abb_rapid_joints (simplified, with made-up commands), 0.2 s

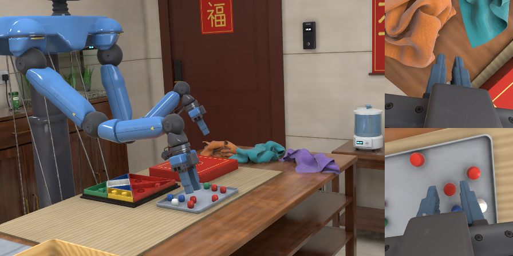R joints -9 44 54 -3 -81 10, 737 -129 885, 30 -1 -96, -2 -100 0, 34. L joints 36 2 130 0 -106 -2, 414 454 952, 35 26 -90, 55 -83 -2, 13. Torso joints 663. Base. Camera 1698 -1468 1386, -57 80 -18, 82 57 -6
T_ROB_R: MoveAbsJ [-8.5,43.9,53.9,-2.9,-80.8,9.5], v10, fine, tool0;
T_ROB_R: g_MoveTo 33.7;
T_ROB_L: MoveAbsJ [35.5,2.4,129.8,-0.2,-106.3,-2.3], v10, fine, tool0;
T_ROB_L: g_MoveTo 13.5;
Set_torso [663.5];
Set_base [0.0,0.0,0.0];

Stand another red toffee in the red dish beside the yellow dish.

T_ROB_R: MoveAbsJ [-8.6,43.9,51.6,-3.0,-78.4,9.8], v80, fine, tool0;
Set_base [0.1,0.0,0.0];
